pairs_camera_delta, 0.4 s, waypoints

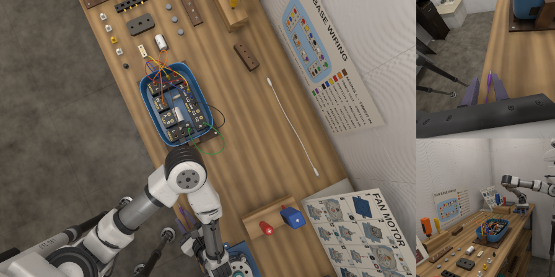R -87 273 1028, -52 -48 70, 73 -68 7, 29. Base. Camera 1943, 0 -9 -100

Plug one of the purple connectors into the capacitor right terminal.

position x=-5 y=-11 z=+32 rotation rx=+0.4 ry=-0.3 rz=+0.0 | base forward=+0 left=+0 turn_left=+0.0
